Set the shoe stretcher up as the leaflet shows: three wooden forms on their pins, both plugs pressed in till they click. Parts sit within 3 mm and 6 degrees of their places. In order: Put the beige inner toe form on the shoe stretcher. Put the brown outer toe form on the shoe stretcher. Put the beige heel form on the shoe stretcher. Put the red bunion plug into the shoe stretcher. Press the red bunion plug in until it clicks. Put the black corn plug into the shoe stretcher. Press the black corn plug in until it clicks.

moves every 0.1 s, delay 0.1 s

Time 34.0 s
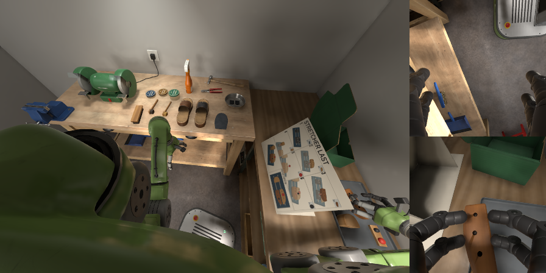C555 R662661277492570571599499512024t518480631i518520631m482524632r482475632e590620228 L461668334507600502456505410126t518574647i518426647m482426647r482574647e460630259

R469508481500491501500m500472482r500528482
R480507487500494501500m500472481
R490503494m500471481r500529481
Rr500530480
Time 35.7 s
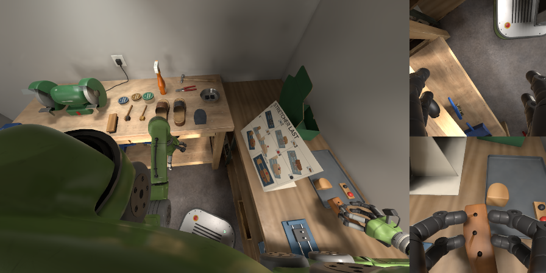C555 R653664272484569570598500522024t518480631i518520631m482524632r482475632e585621223 L461668334507600502456505410126t518574647i518426647m482426647r482574647e461630260

B485500443
B488500455
B492500470
B497500486
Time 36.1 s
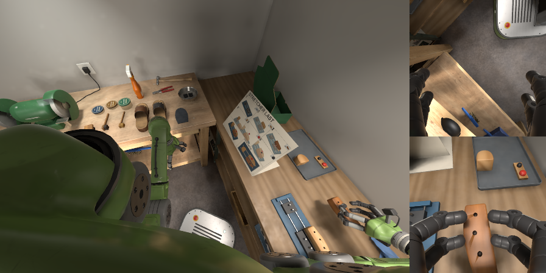C555 R653664272484569570598500522024t518480631i518520631m482524632r482475632e586621227 L461668334507600502456505410126t518574647i518426647m482426647r482574647e460630260

hold
hold
hold
hold
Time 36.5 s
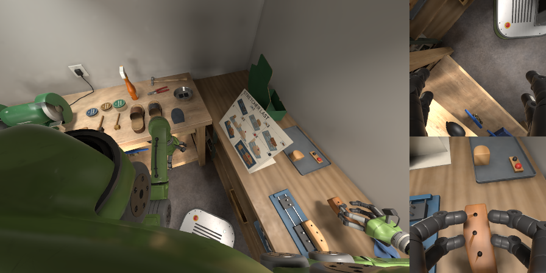C556 R653664272484569570598500522024t518480631i518520631m482524632r482475632e586621226 L461668333507600502456505410126t518574647i518426647m482426647r482574647e460630259

hold
R488498492
R477498485
R467498480
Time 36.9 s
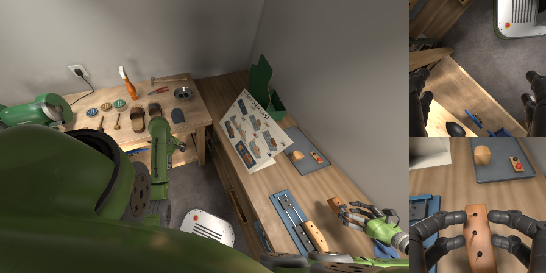C555 R650664270485569570598500521024t518480631i518520631m482524632r482475632e581622226 L461668334507600502456505410126t518574647i518426647m482426647r482574647e460630260

R462496477
R458496474
R457497473
R457499473
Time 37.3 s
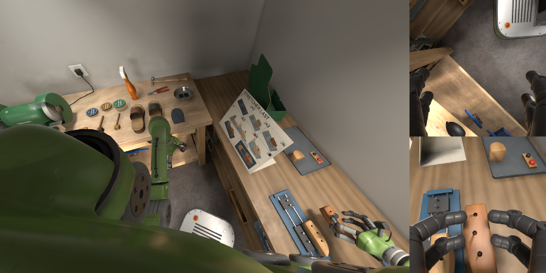C556 R637663261486570570598499521024t518480631i518520631m482524632r482475632e569622224 L462668334507600502456505410126t518574647i518426647m482426647r482574647e461630259

R458501473
R460505474500498501500
R464510478
R476517485
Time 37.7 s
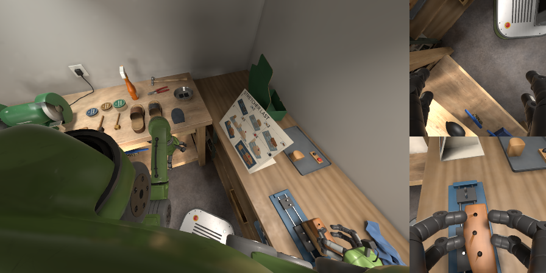C555 R617664248485570570598499521024t518480631i518520631m482524632r482475632e551618226 L462668334507600502456505410126t518574647i518426647m482426647r482574647e461630259

R488521492e495511502 Le500499500
R495515497
hold
hold
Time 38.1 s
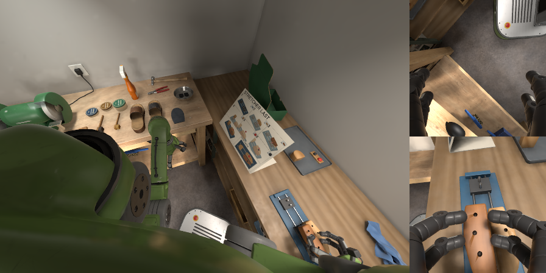C555 R612670245484569570598500522024t518480631i518520631m482524632r482475632e550621227 L462667334507600502456505410126t518574647i518426647m482426647r482574647e461629259

hold
hold
hold
R500500499
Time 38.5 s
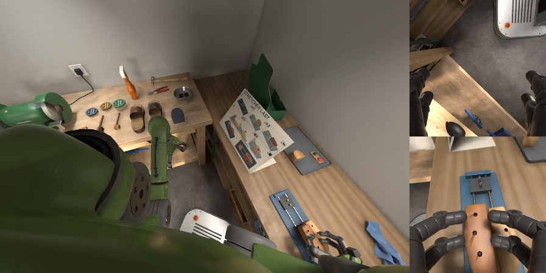C555 R612670245484569570597500522024t518480631i518520631m482524632r482475632e550621227 L462667334507600502456505410126t518574647i518426647m482426647r482574647e461629259

R501501499
hold
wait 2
R500500500
R500502501500499500500
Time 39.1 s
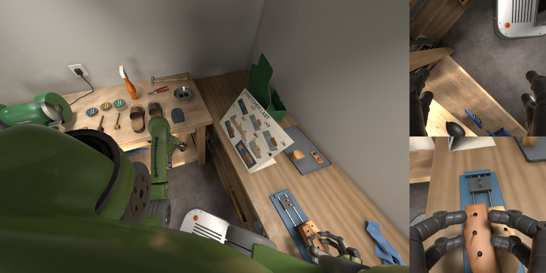C555 R612670245484569570597500522024t518480631i518520631m482524632r482475632e550621227 L462667334507600502456505410126t518574647i518426647m482426647r482574647e461629259

R500504501
R499505501
R499504500
R500504499
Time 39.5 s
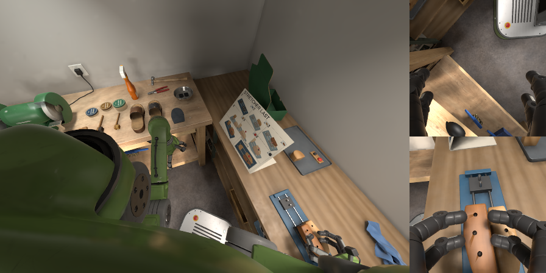C555 R612672246483569570597500523024t518480631i518520631m482524632r482475632e550622227 L462667334507600502456505410126t518574647i518426647m482426647r482574647e461629259

R500504499
R500504500
R499504500
R499504500
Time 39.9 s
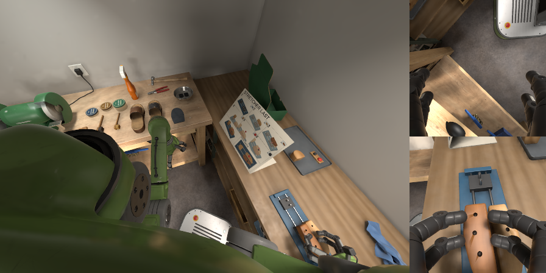C555 R612674246483569570597500523024t518480631i518520631m482524632r482475632e551623226 L462667334507600502456505410126t518574647i518426647m482426647r482574647e461629259

R500504499
R500504499
R500504500
hold
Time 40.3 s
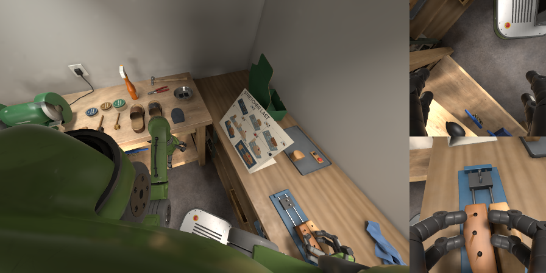C555 R612676246483569570597500523024t518480631i518520631m482524632r482475632e551624226 L462667334507600502456505410126t518574647i518426647m482426647r482574647e461629259

hold
hold
Rt500493500i500506500m500475482r500526482
Rt500488500i500512500m500481484r500520484
Rt500488503i500513503m500483489r500518489
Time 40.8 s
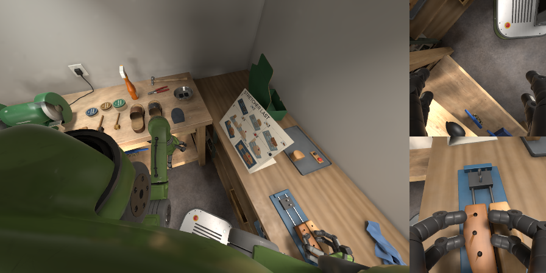C555 R612677246483569570597500523031t518476631i518523631m482524632r482475632e551624226 L462667334507600502456505410126t518574647i518426647m482426647r482574647e461629259

Rm500484490r500517490
R500499499m500486493r500516492
Rt500499500m500487494r500515493
Rm500489495r500513494
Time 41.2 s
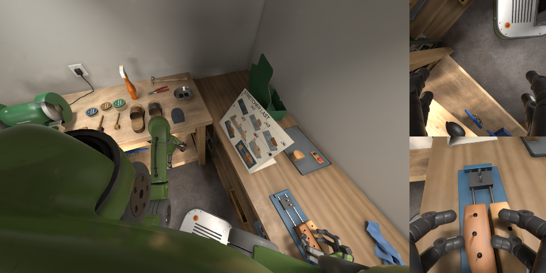C555 R612677246483569570597500523052t518466633i518534634m482525630r482475630e551624226 L462667334507600502456505410126t518574647i518426647m482426647r482574647e461629259

Rm500490496r500512495
Rm500492497r500510496
Rm500493497r500509497
Rm500495498r500507498
Rm500497499r500505499
Rm500499499r500504499
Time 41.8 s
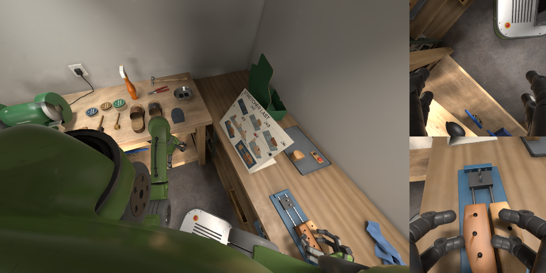C555 R612677246483569570597500523052t518466633i518534634m482525631r482475630e551624226 L462667334507600502456505410126t518574647i518426647m482426647r482574647e461629259

Rm500501500r500502500
Rm500502500r500500501
Rm500504501r500496501
Rm500507502r500491502
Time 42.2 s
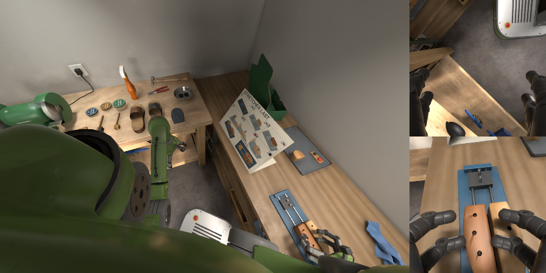C555 R613676246483569570597500523052t518466633i518534634m482526631r482476631e551624226 L462667334507600502456505410126t518574647i518426647m482426647r482574647e461629259

Rm500507502r500491502
Rm500505502
hold
hold
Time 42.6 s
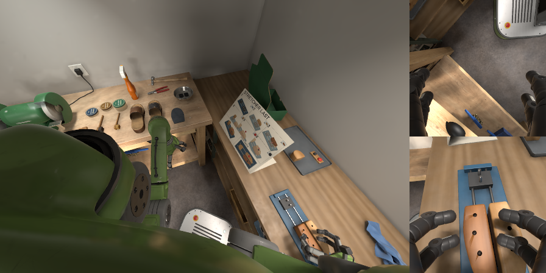C555 R613676246483569570597500523051t518466633i518534634m482533633r482467633e551624226 L462667334507600502456505410126t518574647i518426647m482426647r482574647e461629259

hold
R499487500t500497504i500505505m500506506r500495506
R500476503t500493509i500507509m500510511r500493509
R505477518501499500500m500507509r500494508
R510483534503499500500t500496505m500502504
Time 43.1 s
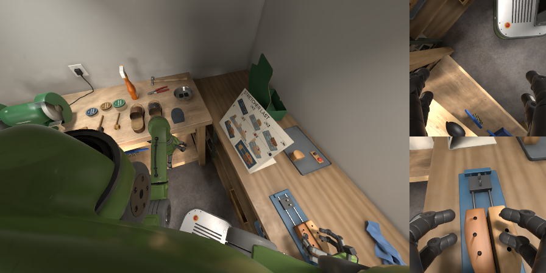C555 R613670247484570570597500523063t518461640i518540640m482542641r482460640e550621227 L462667334507600502456505410126t518574647i518426647m482426647r482574647e461629259

R514489543503499501500
R515494547503499501500
R516497548503499500500m500499499
R515498548503500500500
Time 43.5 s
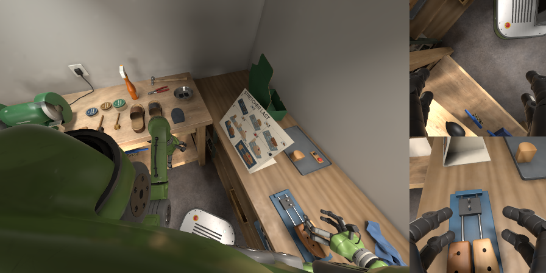C555 R618666266481567572597500525066t518459643i518541643m482542643r482459643e554623226 L462667334507600502456505410126t518574647i518426647m482426647r482574647e461629259

R515499548503500500500
R515500548504500500500
R515501548504500500500
R515501548503500500500
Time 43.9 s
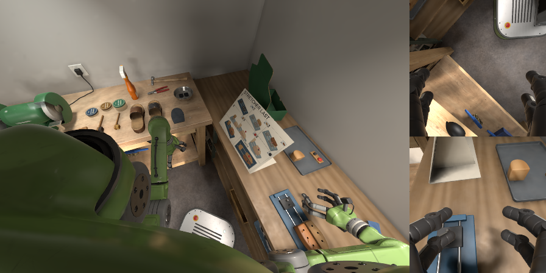C555 R625666287479564574596500527066t518459643i518541643m482541642r482459643e563625228 L462667334507600502456505410126t518574647i518426647m482426647r482574647e461629259

R515502548503500500500
R515503547503500500500
R515504547503500500500
R515504548503500499500
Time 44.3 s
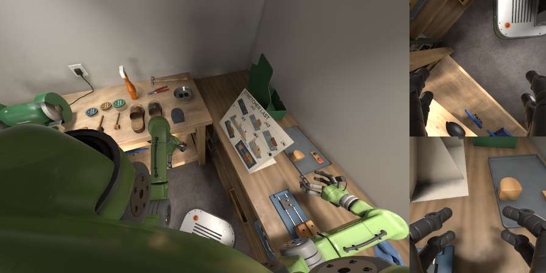C556 R631667308477561576596501528066t518459643i518541643m482541642r482459643e575626234 L462667333507600502456505410126t518574647i518426647m482426647r482574647e461629259

R515505548503500499500
R515506547503500500500
R514506544
R513507541502500500500
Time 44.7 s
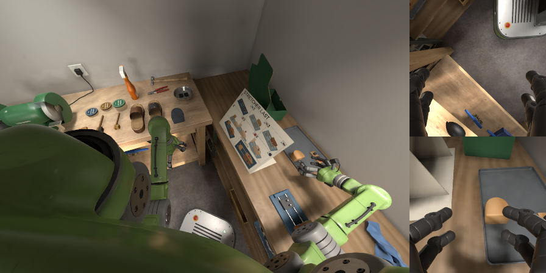C556 R637670329476558578596501529066t518459643i518541643m482541642r482459643e587623245 L461667333507600502456505410126t518574647i518426647m482426647r482574647e461629259

R511508534
R508507526502501499500
R504504514501501499500
hold
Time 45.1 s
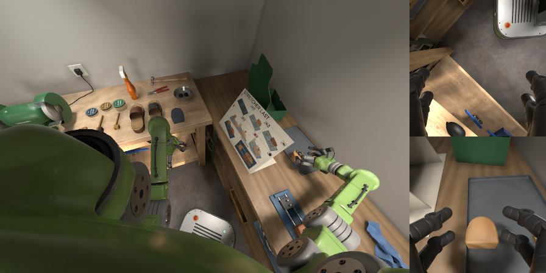C556 R641673342475556579595500530066t518459643i518541643m482541642r482459643e593621251 L461667333507600502456505410126t518574647i518426647m482426647r482574647e460629259

hold
hold
R499505503
R498512506
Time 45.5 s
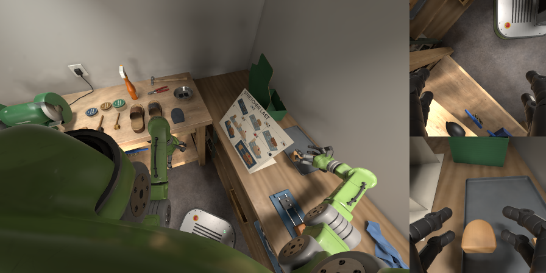C556 R642673344476556579596500529066t518459643i518541643m482541642r482459643e594621253 L461667333507600502456505410126t518574647i518426647m482426647r482574647e461629259

R498516505
R499517502
R499515500
R499510499
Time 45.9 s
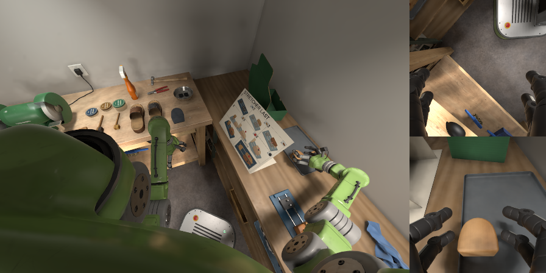C556 R641681345475556579596500530066t518459643i518541643m482541642r482459643e596621254 L461667333507600502456505410126t518574647i518426647m482426647r482574647e460629259

R499505499
hold
R499499499
Rt500502497i500497496m500497496r500503496
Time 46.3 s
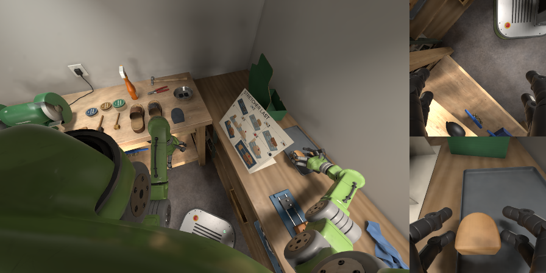C556 R641683345476556579596500529066t518459643i518541643m482541642r482459643e596621255 L461667333507600502456505410126t518574647i518426647m482426647r482574647e460629259

Rt500507492i500492489m500491489r500509489
Rt500512490i500492493m500492493r500509493
Rt500512497i500490500m500490500r500510500
Rt500514500i500479499m500476498r500523498
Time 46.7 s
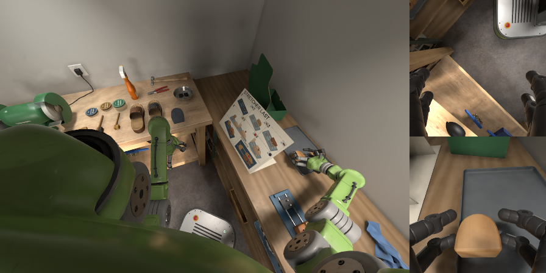C556 R641683345476556579596500529045t518471634i518532635m482536636r482465636e596621255 L461667333507600502456505410126t518574647i518426647m482426647r482574647e460629259

Rt500520496i500467489m500462487r500538487
Rt500519493i500469485m500459481r500541481
Rt500511496i500483492r500541481
Rt500478508i500518505m500486493r500513493
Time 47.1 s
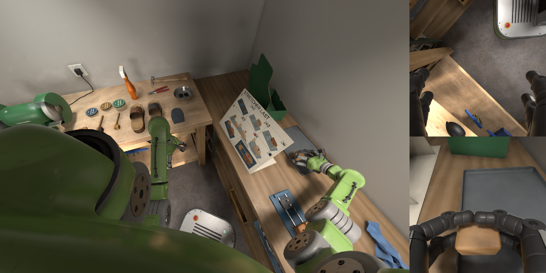C556 R641683345476556579596500529000t518489631i518502627m482534638r482466638e596621255 L461667333507600502456505410126t518574647i518426647m482426647r482574647e460629259

Rt500485501i500524504m500489490r500511490
Rt500486498i500525503m500491489r500509488
Rt500496494m500490489r500510489
Rr500511491
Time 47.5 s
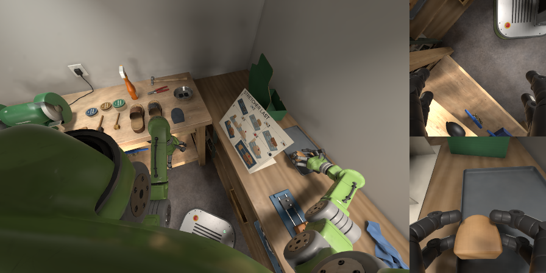C556 R641683345476556579596500529039t518472632i518527631m482535630r482465630e596621255 L461667333507600502456505410126t518574647i518426647m482426647r482574647e460629259

Rt500499499m500488494r500512494
Rm500487495r500513495
R499496499m500486496r500514497
R499493500m500485496r500515497
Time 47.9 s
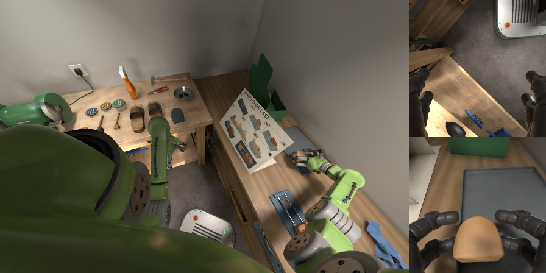C556 R641683345476556579596500529042t518471631i518529631m482535628r482466628e596621255 L461667333507600502456505410126t518574647i518426647m482426647r482574647e460629259

R499490500m500484497r500516498
R499488499m500483497r500517497
R499487499m500482497r500518497
R499487499m500481496r500519496
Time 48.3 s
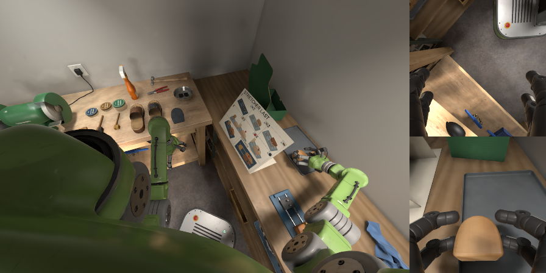C556 R641678345476556579596500529042t518471631i518529631m482534630r482466630e595621254 L461667333507600502456505410126t518574647i518426647m482426647r482574647e460629259

Rm500480495
R499497499m500479494r500520494
Rm500479494r500521494
Rm500478493r500522493
R499497499m500477493r500523493
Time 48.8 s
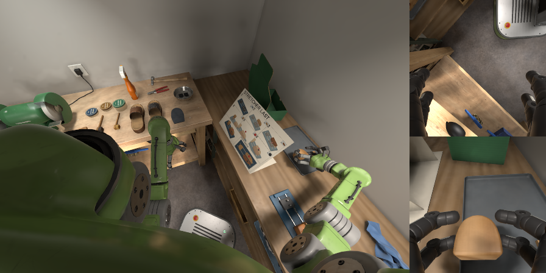C556 R641677345476556579596500529042t518471631i518529631m482534631r482466631e594621254 L461667333507600502456505410126t518574647i518426647m482426647r482574647e460629259

R496487496m500477492r500524492
R491477491m500476492
R481474480m500475491r500525491e477509482
R472476470501499500500r500526490e469513476
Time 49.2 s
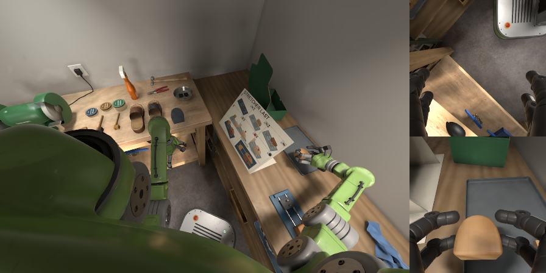C556 R638670342476556579596500529042t518471631i518529631m482534631r482466632e588623249 L461667333507600502456505410126t518574647i518426647m482426647r482574647e460629259

R468481463501498500500m500474490r500527490
R469485460m500473490r500527489
R474489456500498501500r500528489
R480491453500497501500m500472489r500529488
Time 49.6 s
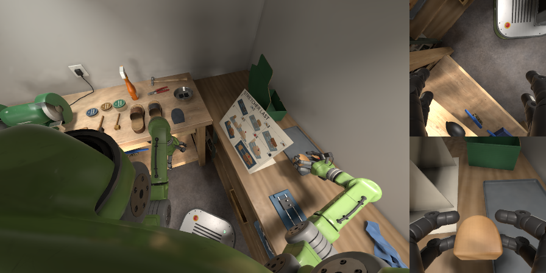C556 R628664329476556579595499530042t518471631i518529631m482534631r482466632e576627240 L461668333507600502456505410126t518574647i518426647m482426647r482574647e461630259

R491495450
R500499448500498501500m500471488r500530487
R506502448500498501500
R505505449m500470487r500531486
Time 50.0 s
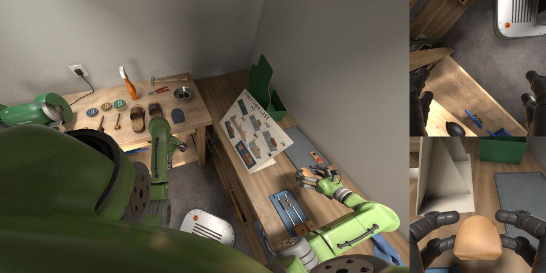C556 R624662305474556579595499532042t518471631i518529631m482534631r482466631e567627230 L462668334507600502456505410126t518574647i518426647m482426647r482574647e461630259

R490508454500498500500m500469486r500531485
R472509461r500532485
R461509470m500468485r500532484
R459510478
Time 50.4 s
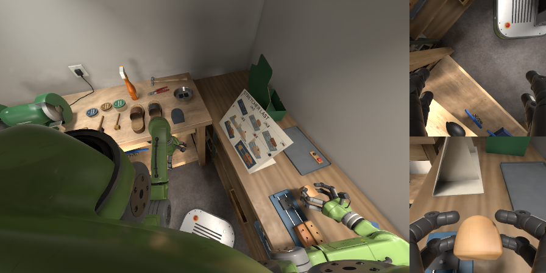C555 R617665286473556579594499533042t518471631i518529631m482534631r482466631e555627226 L461668334507600502456505410126t518574647i518426647m482426647r482574647e460630259

R467514487
R479517493500498501500m500467485r500532484
R490512496m500467484
hold
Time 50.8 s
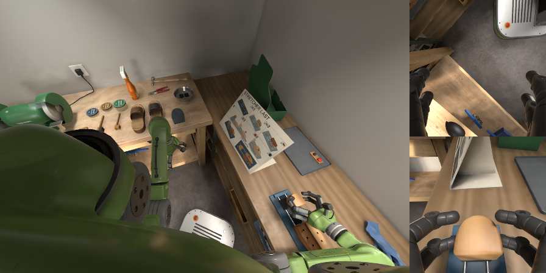C555 R606671281472556578594499534042t518471631i518529631m482534631r482466631e547627225 L462668334508600502456505410126t518574647i518426647m482426647r482574647e461630259

hold
hold
hold
hold
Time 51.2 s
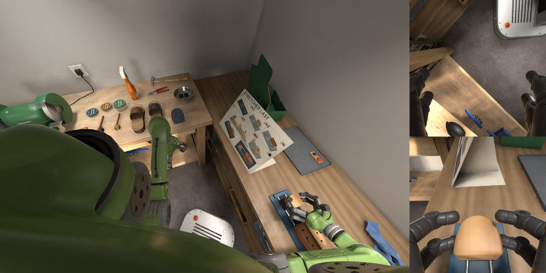C555 R605671281472556578594500534042t518471631i518529631m482534631r482466631e547627225 L462668334507600502456505410126t518574647i518426647m482426647r482574647e461630259

R500502499500501500500
R501504499
R500504499
R500504499
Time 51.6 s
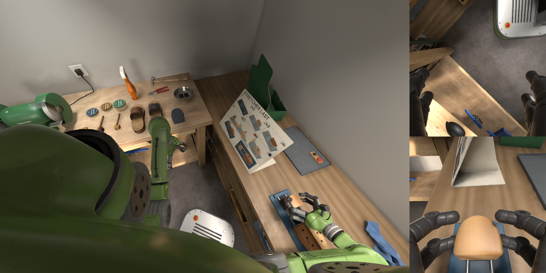C556 R605673281472556578594500534042t518471631i518529631m482534631r482466631e547628225 L462668334507600502456505410126t518574647i518426647m482426647r482574647e461630259

R500504499
R500504500
R499504500
R499504500
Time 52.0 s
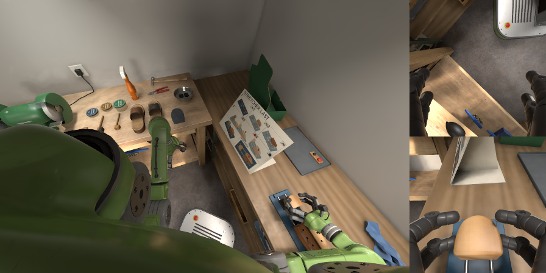C556 R605675281472556578594500534042t518471631i518529631m482534631r482466631e547628225 L462668334507600502456505410126t518574647i518426647m482426647r482574647e461630259

R500504500
R500504500
R499504499
R499504499
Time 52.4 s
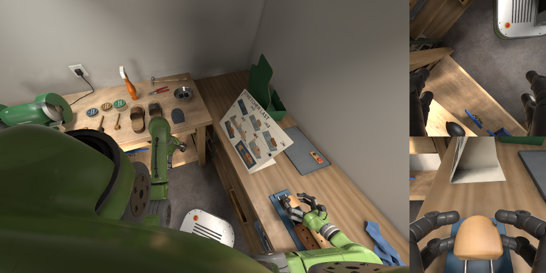C556 R605677281472556578594500534042t518471631i518529631m482534631r482466631e547629225 L462668334507600502456505410126t518574647i518426647m482426647r482574647e461630259

R500504499
R500504500
hold
hold
